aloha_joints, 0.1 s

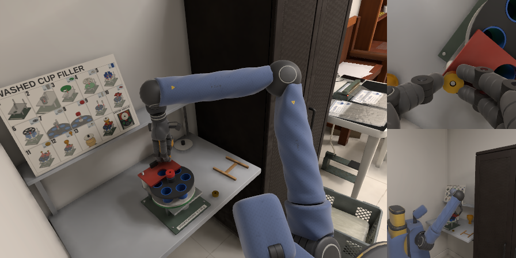R joints 150 19 -117 97 -84 54 24, 656 -64 172, 0 -1 -100, -66 75 0, 17, tips 0 -22 176, 15 16 177, -15 20 178. Torso joints 228. Base. Camera -143 290 838, 71 -45 -54, -58 -81 -10
[2.616, 0.335, -2.048, 1.685, -1.466, 0.948, 0.426, 0.11, 0.000, -0.022, 0.176, 0.015, 0.016, 0.177, -0.015, 0.020, 0.178, 0.228, 0.000, 0.000, 0.000]

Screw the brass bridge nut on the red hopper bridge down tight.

[2.617, 0.335, -2.045, 1.685, -1.464, 0.949, 0.828, 0.01, 0.000, -0.002, 0.168, 0.015, 0.003, 0.172, -0.015, 0.003, 0.172, 0.227, 0.000, 0.000, 0.000]
